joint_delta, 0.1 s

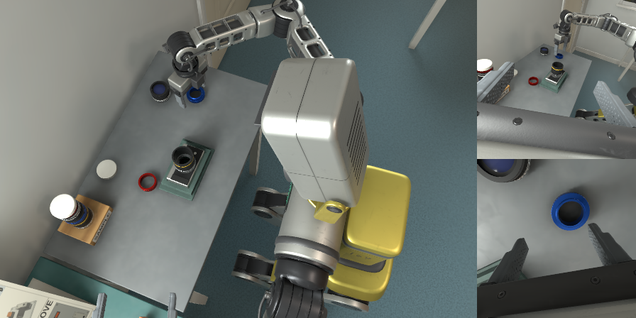R joints 86 55 -84 98 -91 93 62, 459 -273 784, 0 0 -100, -33 -94 0, 83. L joints 7 63 42 113 -42 86 -37, 320 301 1048, 30 -93 -21, -95 -30 -7, 110. Torso joints 232. Base. Camera 140 264 1737, 12 -36 -92, -96 -29 -1

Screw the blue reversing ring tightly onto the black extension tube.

R496521501480491495394500
